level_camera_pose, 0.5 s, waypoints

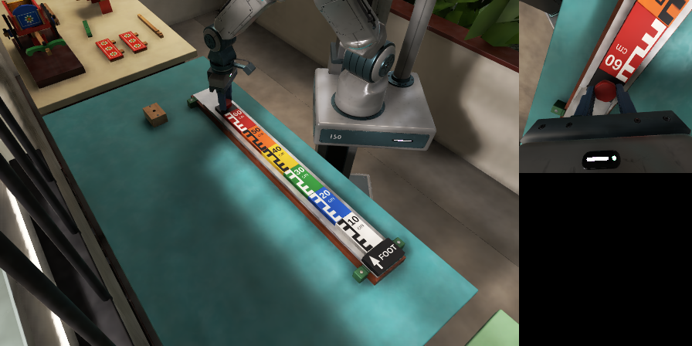R -111 721 925, -1 100 1, -31 1 -95, 36. Base. Camera 785, 0 75 66, 100 1 0
R472680481499600501469501405036 B500500500

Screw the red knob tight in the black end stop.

R472680481499600501470501405090
